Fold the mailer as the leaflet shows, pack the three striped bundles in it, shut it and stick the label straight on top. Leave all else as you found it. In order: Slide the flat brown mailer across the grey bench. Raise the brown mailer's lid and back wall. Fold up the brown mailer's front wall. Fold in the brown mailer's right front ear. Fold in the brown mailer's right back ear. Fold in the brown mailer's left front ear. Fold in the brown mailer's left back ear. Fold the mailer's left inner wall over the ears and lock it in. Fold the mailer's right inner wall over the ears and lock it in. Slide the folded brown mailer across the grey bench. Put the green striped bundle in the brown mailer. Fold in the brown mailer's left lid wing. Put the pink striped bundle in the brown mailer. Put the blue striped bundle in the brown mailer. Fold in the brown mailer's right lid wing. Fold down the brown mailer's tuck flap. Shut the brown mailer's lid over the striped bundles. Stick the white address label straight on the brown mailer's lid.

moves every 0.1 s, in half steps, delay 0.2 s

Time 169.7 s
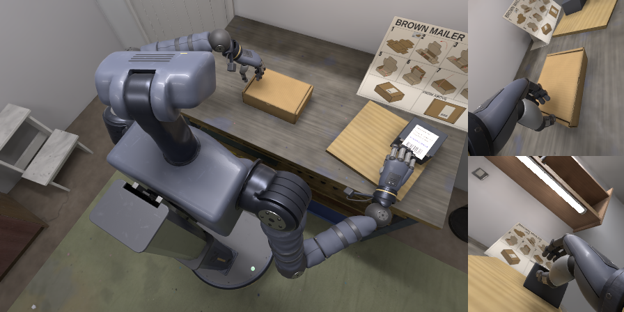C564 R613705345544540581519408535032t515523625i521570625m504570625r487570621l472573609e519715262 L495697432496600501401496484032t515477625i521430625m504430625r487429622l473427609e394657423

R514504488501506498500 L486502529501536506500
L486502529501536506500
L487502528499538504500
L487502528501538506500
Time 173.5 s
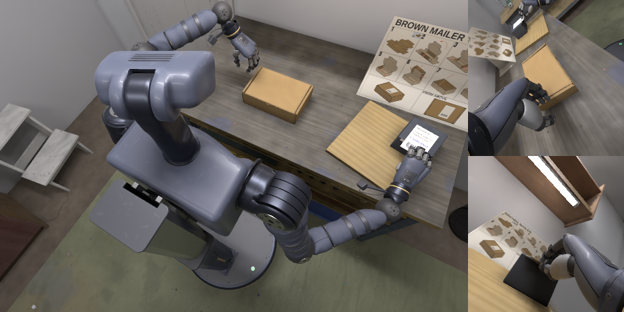C564 R627706347552538577521407531000t515540624i521553625m504553625r487551623l472549609e526717273 L487697447488599507414486549032t515477625i521430625m504430625r487429622l473427609e404655426

R489436492m501496498r500499499 L498500499
R477428498
R462434512500498500500
R441460534500496500500e503480452
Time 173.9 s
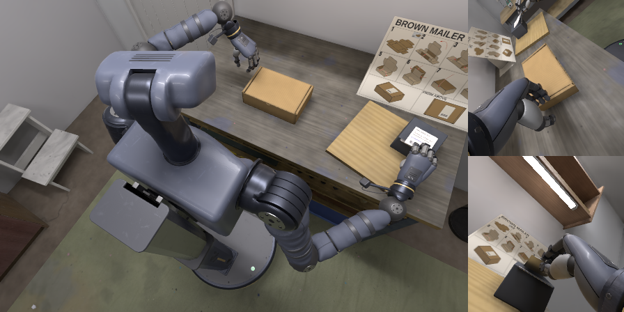C564 R626696346552538577521407531000t515542624i521553626m504553625r488547621l472549609e529714265 L487697447488599507414486549032t515477625i521430625m504430625r487429622l473427609e404655426

R424486553500496500500e491490471 L497504500
R418498561500496500500e488496486
R417502563501494498500e494496488 L499502502
R417504563501494498500e508490486
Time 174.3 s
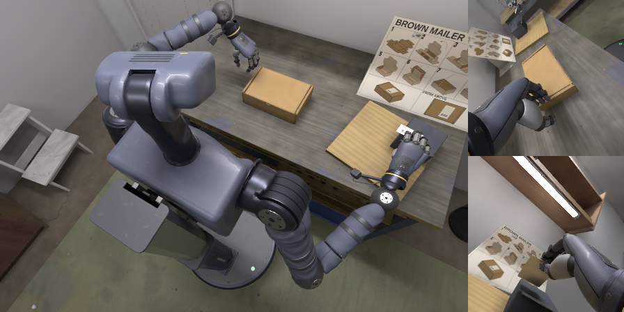C564 R616687351551538577521408532000t516542624i521553626m505553625r488548621l472549609e529710255 L487697447488599507414486549032t515477625i521430625m504430625r487429622l473427609e403655426

R418504561502494501500e522486484 L503502500
R417504559500494500500e535482489
R416502560500494500500e540486500
R417502563500494500500e534496518
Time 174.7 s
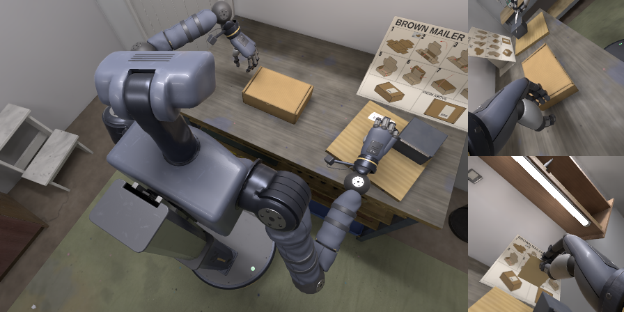C564 R595687367547538580519407532000t516542624i521553626m505553625r488548621l472549609e531708252 L487697448488599507414486549032t515477625i521430625m504430625r487429622l473427609e403655426

R417502563500494500500e524508532
R418504561500494500500e511516543
R418504561500494500500e501522550
R418502561500494500500e493526557
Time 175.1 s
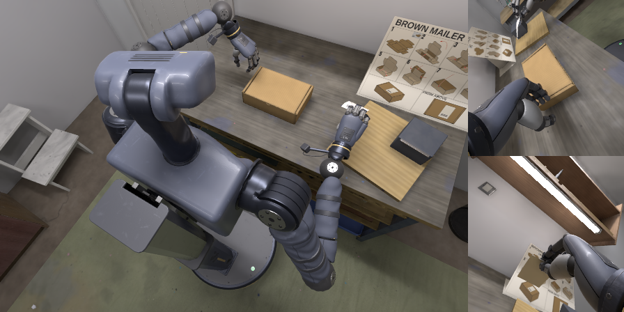C564 R579687378545537581518407533000t516542624i521553626m505553625r488548621l472549609e538708255 L487697448488599507414486549032t515477625i521430625m504430625r487429622l473427609e404655426

R415502562500494500500e482526561
R415504562500494500500e476526564
R418504561500494500500e469524566
R418504561500494500500e464522566
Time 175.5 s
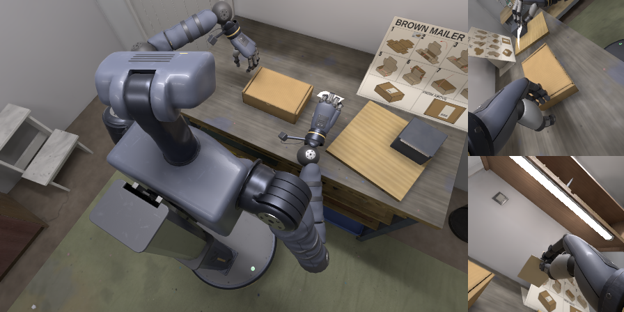C564 R558687394541537583517407534000t516542624i521553626m505553625r488548621l472549609e535713268 L487697448488599507414486549032t515477625i521430625m504430625r487429622l473427609e404655426

R416502560500494500500e459518566
R418502561500494500500e473512567
R417504563500494500500e504502572
R418506561e524494575
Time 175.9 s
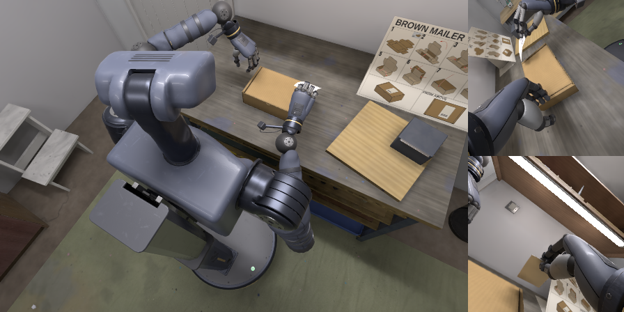C564 R539688407538537585515407534000t516542624i521553626m505553625r488548621l472549609e527718282 L487697448488599507414486549032t515477625i521430625m504430625r487429622l473427609e404655426

R422512552500496500500t501508497i499492497e528488573
R441532526500496500500e523490539
R463554500e509498501
R478560486e499504482 L500500497
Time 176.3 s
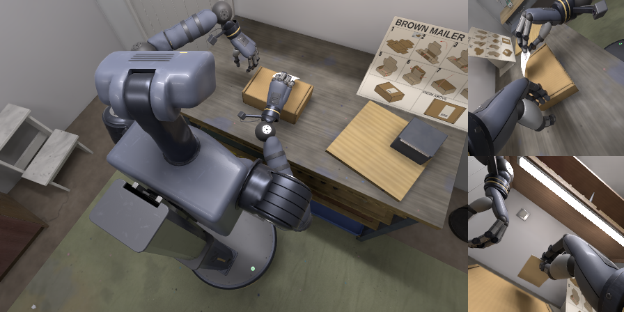C564 R521689420536537586514407534000t516542624i521553626m505553625r488548621l472549609e529718298 L487697448488599507414486549032t515477625i521430625m504430625r487429622l473427609e404655426

R487556483e497504478
R492550487500498500500
R494544491
R496528495
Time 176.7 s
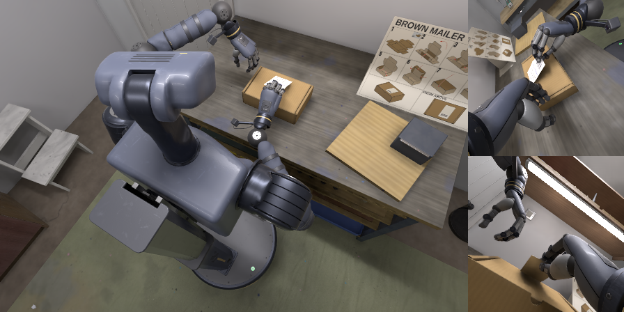C564 R515700419535537586514407534000t516541624i521552626m505552625r488548621l472549609e530718297 L487697447488599507414486549032t515477625i521430625m504430625r487429622l473427609e403655426

hold
hold
hold
L541506488499502504500e539492504
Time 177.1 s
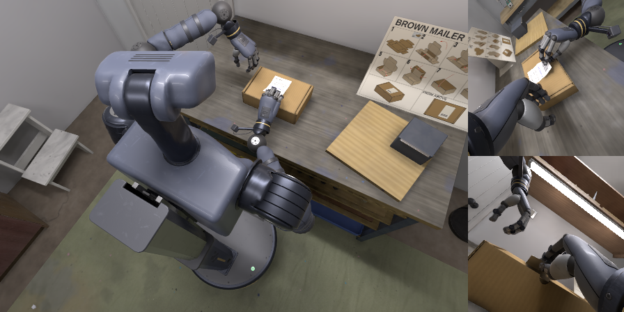C564 R514706418534537586514407534000t516541624i521552626m505552625r488548621l472549609e530718295 L487697447488599507414486549032t515477625i521430625m504430625r487429622l473427609e403655426

L581510477498504506500e581492505
L600510472499504509500e600494499
L597510472499502509500e602494493
L593512471497502508500e607492486
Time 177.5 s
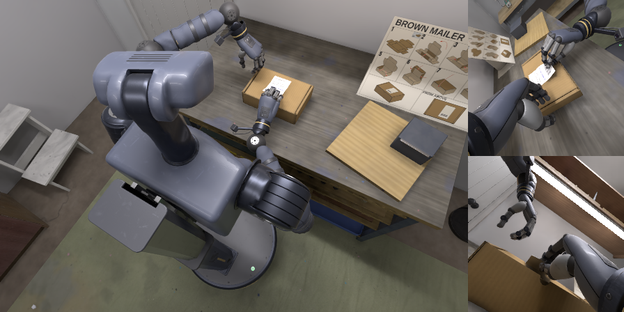C564 R514705418534537586513407534000t516541624i521552626m505552625r488548621l472549609e530718295 L495698445486599506415485550032t515477625i521430625m504430625r487429622l473427609e412654426

L586512474498502506500
L564526480499502504500
L538536488500502503500
L515534496
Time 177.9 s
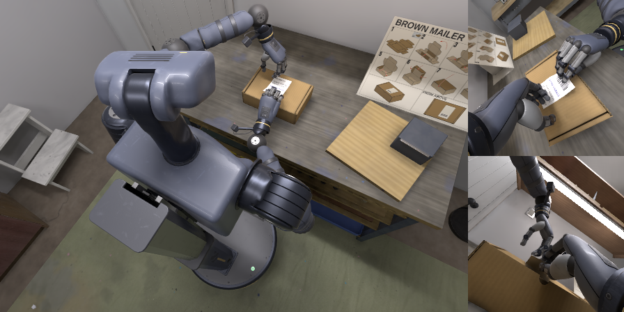C564 R514706418534537586513407534000t516541624i521552626m505552625r488548621l472549609e530718295 L516700439479598504417480552032t515477625i521430625m504430625r487429622l473427609e435653423

L504524501
L499520502
L500518500
Lm500498501
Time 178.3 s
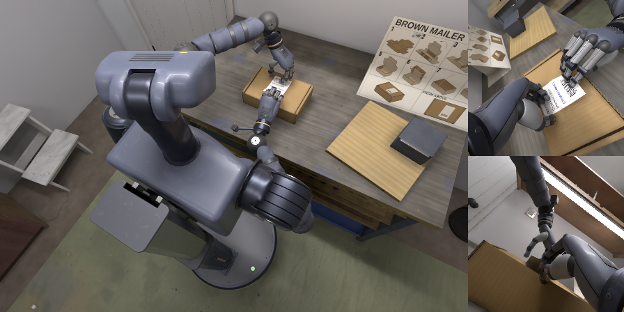C564 R514706418534537586513407535000t515541624i521552626m505552625r488548621l472549609e530718295 L521707438478597504418479553032t515477625i521430625m504430625r487429622l473427609e441655421

R500502500i500493497m500497499 Li500498501m500496502
Li500497501
Lm500495502
Rt501507498i499495498m500498499 Li499496501m499494502
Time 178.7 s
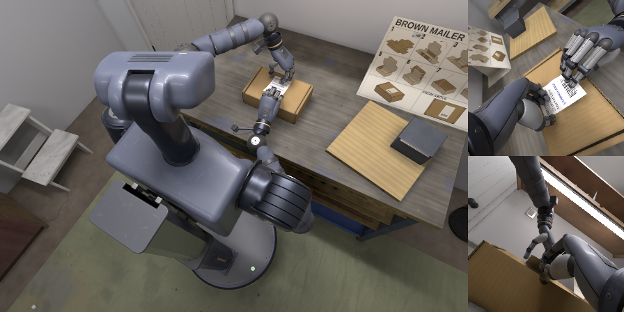C564 R514706418534537586513407534000t516541624i521552626m505552625r488548621l472549609e530718295 L521707438479598504417480553030t515477625i521432625m504433624r487430621l473427609e441655420

R500498500t500502499i500498499m500499499
R500496500t500499500i500501500m500501500r500501500l500501500 Li499495501m499493503
R502494501t500498500i500502500m500502500r500503500l500503500 Li500495501
R500492500t500497500i500504500m500504500r500504500l500504500 Lm500492503
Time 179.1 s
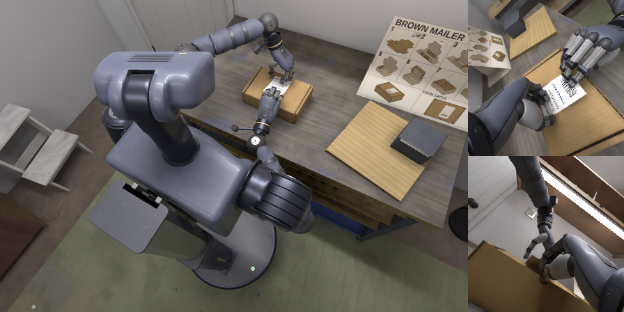C564 R514705418534537586513407534000t516541624i521553625m504552625r488548621l472549609e530718295 L521707438479598504417480553030t515477625i521432625m504432624r487429621l473427609e441656420

R496492495t500496500i500505500m500505500r500505500l500505500 Li500495501
R493494490t500488499i500512500m500512500r500514501l499515500 L499516502m500491503
R490492483t500481498i500518500m500515500r500517501l499520501 Li500494501
R486490475t500481498m500515500
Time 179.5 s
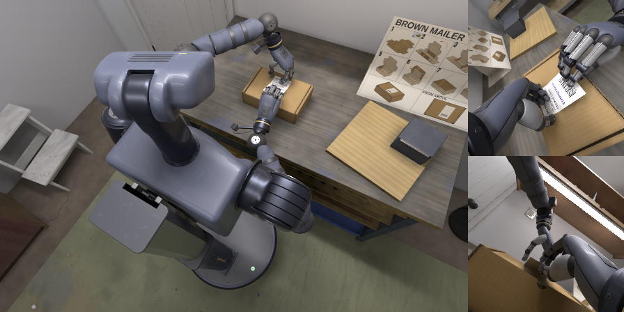C564 R514704418534537586513407535007t516534625i521557625m504556625r488552620l473553609e530718295 L521707438479598504417480553030t515477625i521431625m504432624r487429622l473427609e441655420

R484488471t500486498r500511500l500510500 Li500495501m500491503
R483484465r500508500l501506499 Lm500492503
R484480461r500505500
R485478457t501500500 L496512502m499492504
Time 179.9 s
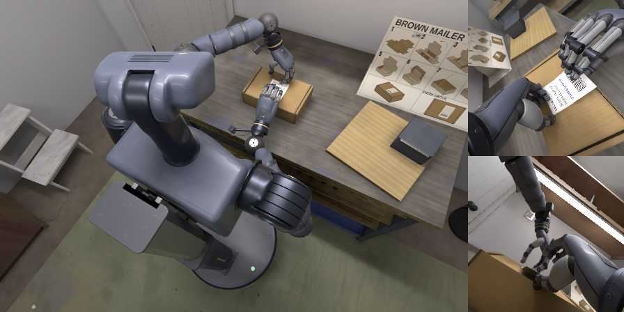C564 R512701413534537586513407534045t515513623i521574625m504573625r488570621l472573610e529718292 L521707438479598504417480553032t515477625i521429625m504430625r487429622l473427609e441655420

R486476455t500502501 L496488502
R487476456t500504501 L495466496
R493486472t500505501 L481470469i500503499m500498500
R497496490t500505501 L463492446i500504499m501506497e440506518
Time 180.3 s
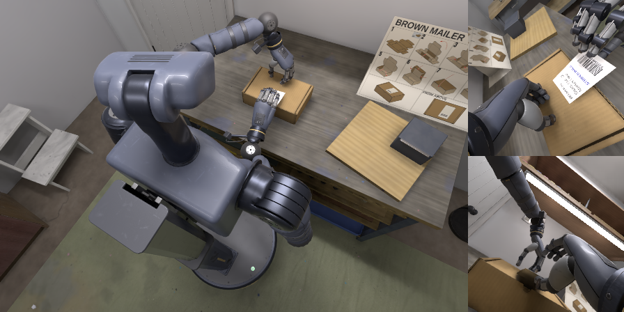C564 R508696403534537586513407535048t515511623i521574625m504574625r488575621l473577609e527718284 L521706438479598504417480553036t515477625i521426626m504426627r487429622l473427609e441655421

Rt500505501 L470522460m501507497e457512511
L489540487
L501542498
Rt499502500 L504530498
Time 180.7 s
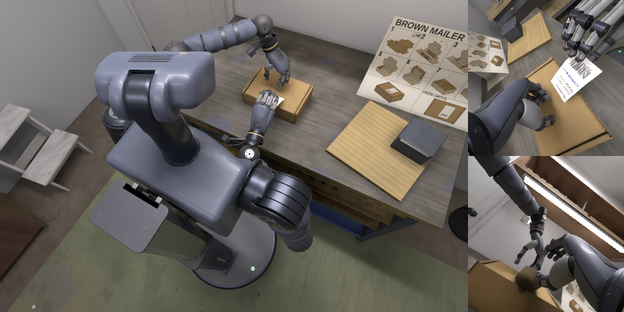C564 R507693400534537586513407535042t515517624i521574625m504574625r488575621l473577609e527718281 L516703430479598505417479553034t515477625i521429625m504428626r487429622l473427609e432655423

Rt499501500 L500520500
L498514503i500498501m499496502
L498488503m499495502
L494462498i500497501m499495502
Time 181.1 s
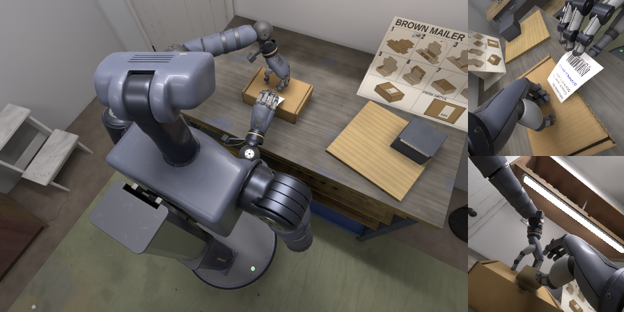C564 R507693400534537586513407534040t515519625i521574625m504574625r488575621l473577609e527718281 L516708429479598505417480553030t515477625i521432624m504433624r487430621l473427609e432658423

Rt500499500 L481464469i500499500
L467490444m500501500
L474522458i500501500
L489540487e486512499
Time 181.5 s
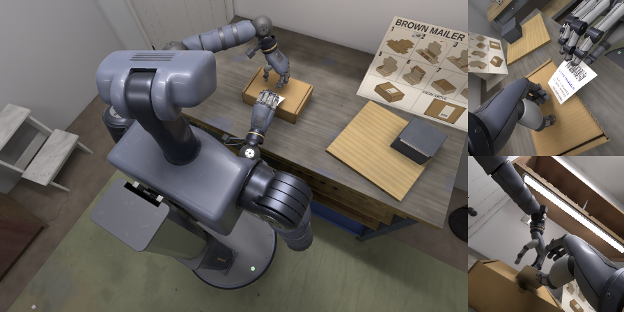C564 R508694400534537586514407535040t515519625i521574625m504574625r488575621l473577609e527718281 L515702427478598505418479553033t515477625i521429626m503428626r487429622l473427609e430656424

L500540500
Rt501500500 L502530501
L499522502i500498500m500499500
Lm500497501
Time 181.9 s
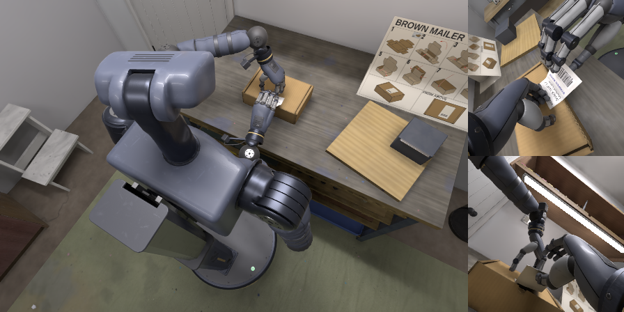C564 R507694400534537586514407535042t515517625i521574625m504574625r488575621l473577609e527718281 L511707422479598504418480553031t515477625i521431625m504431625r487429622l473427609e425658424

Rt500502499 Li500495501m500496501
Li500494502m500495502
R500502500t500506499i500496500m500496500r500496500l500496500 L495518504m500494502
R500504500t500506500i500495500m500495500r500495500l500495500 Li500493502r501499501
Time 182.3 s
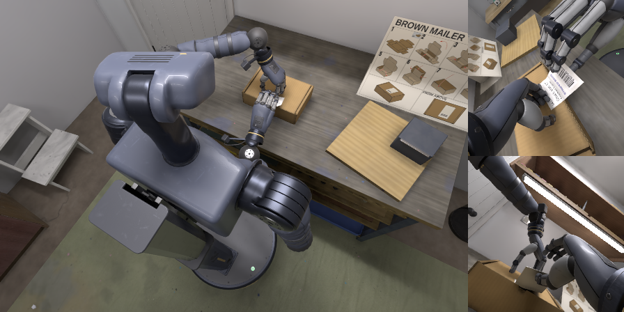C564 R507693400534537586513407534043t515517625i521574625m504574625r488575621l473577609e527718281 L512708421480598504417481553029t515477625i521433624m504433624r487430621l473427609e425659424

R500508500i500495500m500495500r500495500l500495500 Li501492501m500493502
R501510498t500503500i500495500m500495500r500495500l500495500 L498520503
R501510498t500504500i500495500m500495500r500495500l500495500 Lm500493503
R500510500i500495500m500495500r500495500l500495500 Li500492502m500493503
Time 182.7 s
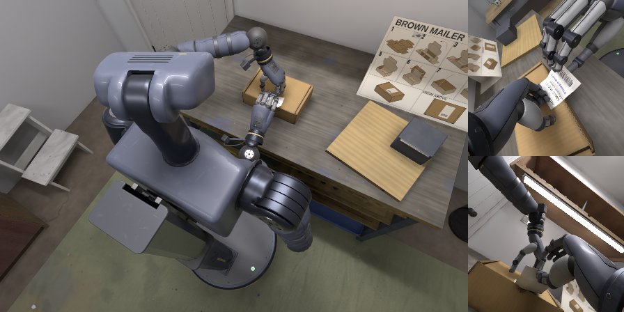C564 R507694400534537586513407534033t515522624i521570625m504570625r488570621l473572609e527718281 L511708421480598504417481553030t515477625i521432625m504432624r488429622l473427609e425659424

R502510501t500504500i500495500m500495500r500495500l500495500 Li500492502r499500500
R502510501t500504500i500495500m500495500r500495500l500495500 Li500492502m500492503
R500510500t500504500i500495500m500495500r500495500l500495500 Lm500492503
R500510500t500504500i500495500m500495500r500495500l500495500e504498501 Li500491501
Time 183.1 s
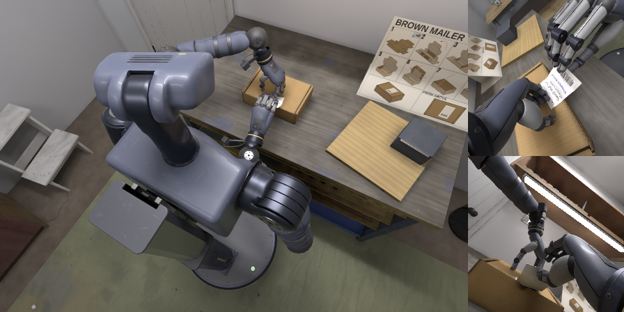C564 R507695399534537586513407534023t515526624i521564625m504563625r488564622l473566609e527718280 L511708422480598505417481553031t515477625i521431625m504431624r488429622l473427609e425659424

R502510501t500504500i500495500m500495500r500495500l500495500e507498500 Lm500491503
R502510501t499504500i500495500m500495500r500495500l500495500
R501510498t499504500i500494500m500495500r500495500l500495500 L499516502i500491502
R501510498t500505500i500494500m500495500r500495500l500495500 L498494503
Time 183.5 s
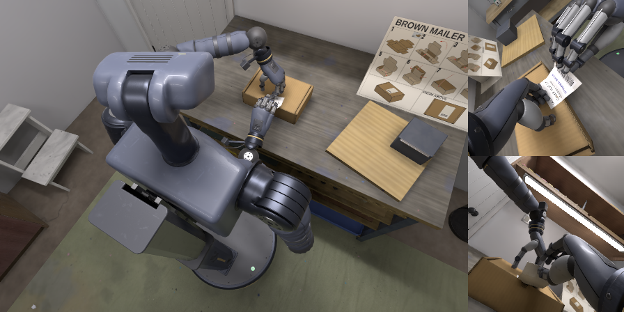C564 R507696399534537586513407534011t516531624i521557626m504557625r488557622l473560609e528718280 L511708422480598504417481553031t515477625i521431625m504431625r487429622l473427609e425659424

R502510501t500505500 L500472507m500491503
Rt500505500 L499462524i500498500
R500502497t500505500 L496464542i500506499m500504499
R498502499t500506500 L494472552i500507499m500507498
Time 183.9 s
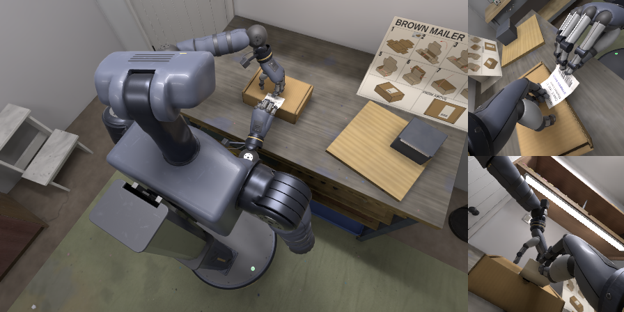C564 R507698398534537586513407535000t515536624i521551626m504551626r488551622l473554609e528718279 L511705422479598504417480553039t515477625i521422627m504423627r487429622l473427609e425657424

Rt500503499i500496499m500499499r500496500l500496500 L494478552i500505499
Rt501507497i499493497m500497498 L497488535m500503499
R500502500t501511496i499491497m500495498
Rt501513495
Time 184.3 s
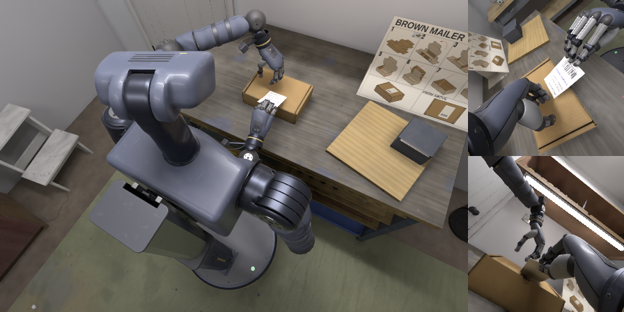C564 R507698398534537586513407535000t515538625i521551626m504552626r488551622l473553609e528718279 L510699431478598504418479553034t515477625i521428626m504427626r487429622l473427609e427653425

hold
hold
Rt501512496
hold
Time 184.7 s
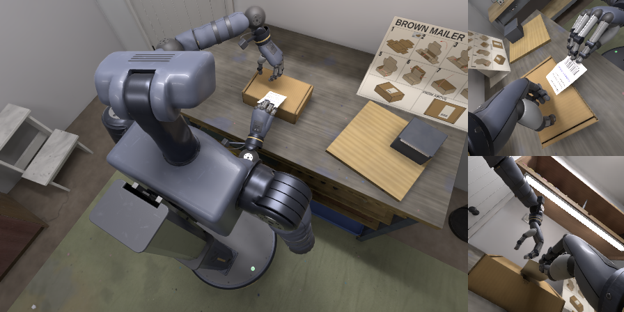C564 R506698398534537586513407534000t515539624i521549625m504550626r488547622l473549609e528718279 L510697434478598504418479553033t515477625i521429626m504429626r487429622l473427609e427653425

R500502497 L502502497
hold
R501504498
hold
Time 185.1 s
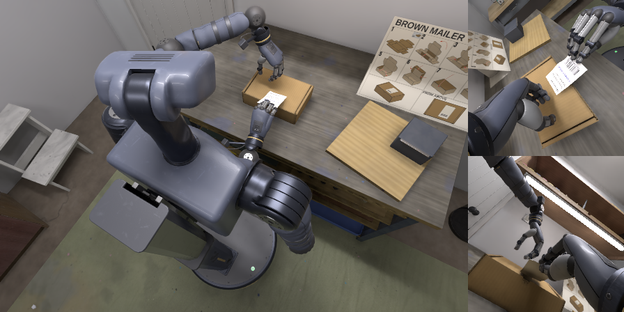C564 R506698398534537586514407535000t515539624i521549625m504550626r488547622l473549609e528718279 L510697434478598504418479553033t515477625i521429626m504429626r487429622l473427609e427653425

R500502500
R501492506 L491500516
R507478515 L475496544
R512478531 L473496547
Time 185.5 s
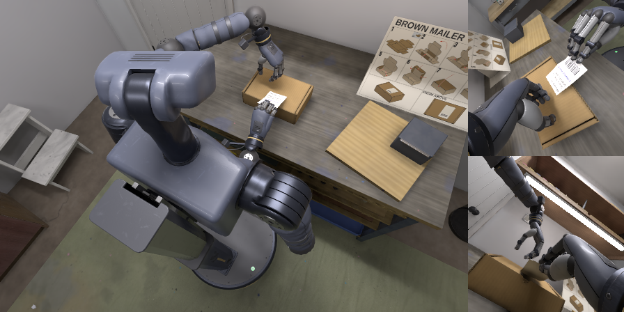C564 R507698398534537586513407535000t515539624i521549625m504550626r488547622l473549609e528718279 L510697434478598504418479553033t515477625i521429626m504429626r487429622l473427609e427653425

R518490550 L484500525
R524500562
R527504564
R521512555
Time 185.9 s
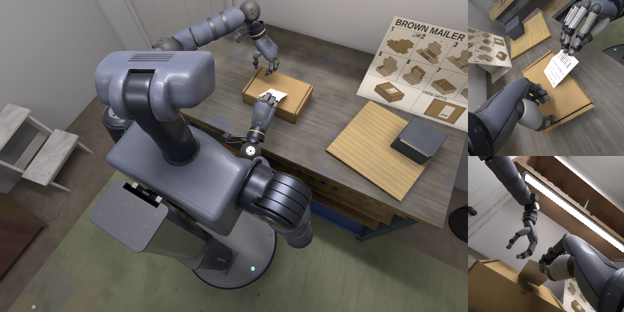C564 R508694403534537586513407535000t515539624i521549625m504550626r488547622l473549609e528718285 L506697441478598504417479553033t515477625i521429626m504429626r487429622l473427609e426652426

R513524537
R505532516
R500536503
R496536495
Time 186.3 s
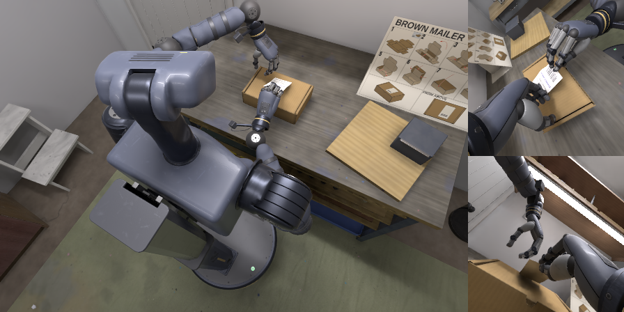C564 R514697417534537586513407535000t515539624i521549625m504550626r488547622l473549609e528718294 L506697441478598504418479553033t515477625i521429626m504429626r487429622l473427609e426652426

R496536492e506500495
R496528495e508498496
hold
Rr500498499
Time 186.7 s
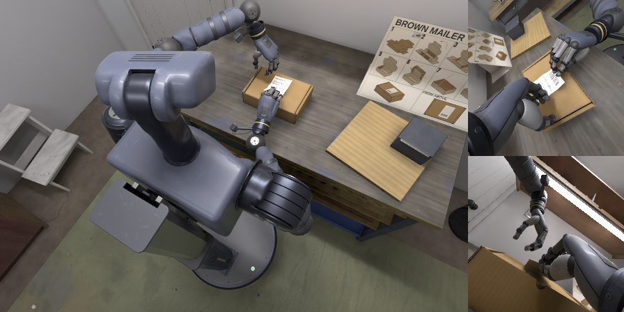C564 R513704416534537586514407534000t515539624i521549625m504550626r488547622l473549609e529718294 L506697441478598504418479553033t515477625i521429626m504429626r487429622l473427609e426652426

L500502500
hold
hold
hold
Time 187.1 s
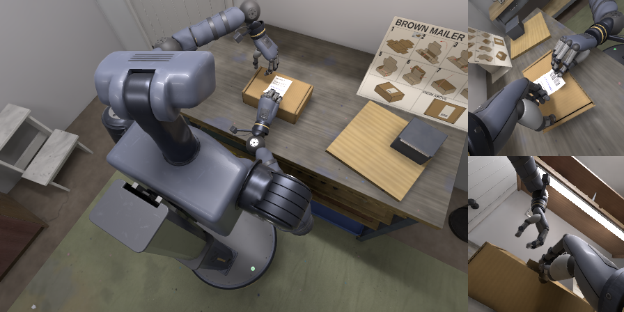C564 R513706416534537586513407534000t515539624i521549625m504550625r487547622l473549609e529718294 L506697441478598504418479553033t515477625i521429626m504429626r487429622l473427609e426652425

L500500500
hold
hold
hold
L518508489
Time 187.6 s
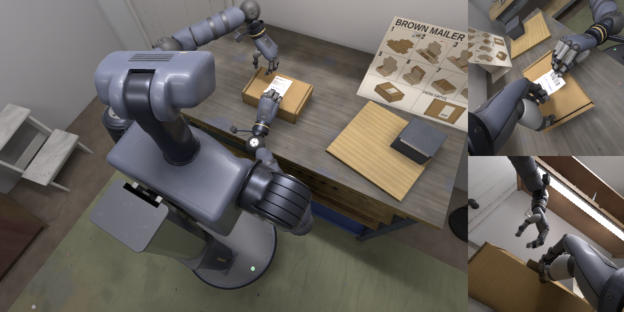C564 R513706416534537586513407534000t515539624i521549625m504550625r487547621l473549609e529718293 L506696441478598504418479553033t515477625i521429626m504429626r487429622l473427609e426652425

L537514477
L544518473e533500492
L544518473
L538520478
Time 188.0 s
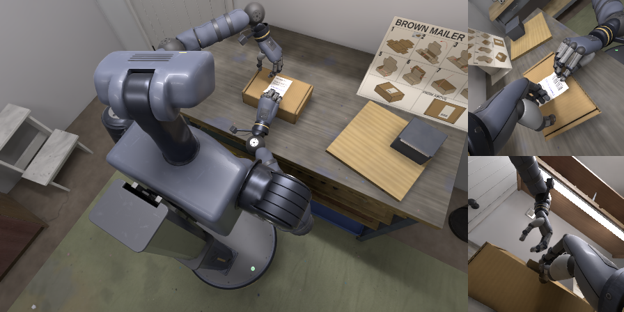C564 R513706416534537586513407535000t515539624i521549625m504550625r487547621l473549609e529718293 L511698438478598504418479553033t515477625i521429626m504429626r487429622l473427609e429653425

L530524482
L517528490
L505528496
L498524499
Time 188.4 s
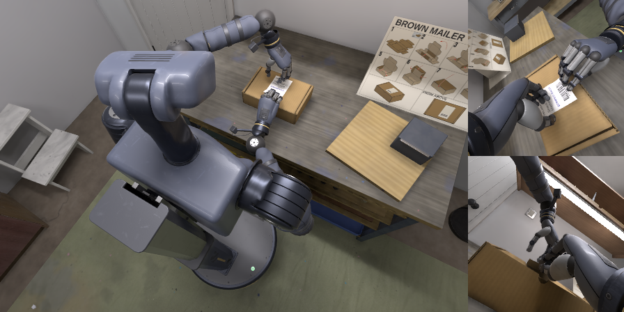C564 R513706416534537586513407535000t515539624i521549625m504550625r487547621l473549609e529718293 L519702434478597504418479553033t515477625i521429626m504429626r487429622l473427609e436654423

L500518500
L500516500
L500518500
L499522502
